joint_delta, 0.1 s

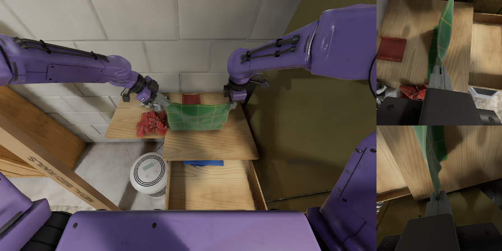R joints 158 -6 8 102 7 -57 -59, 524 -196 1125, 14 -14 -98, 99 0 14, 5. L joints 151 21 18 103 29 -50 -86, 523 98 1140, 11 -61 -78, -99 0 -14, 2. Torso joints 823. Base. Head 0 54. Camera 122 0 1529, 58 0 -81, 0 -100 0

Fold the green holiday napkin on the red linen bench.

R514498506551494527498495 L514504488553508528475498 B500500500 E500499
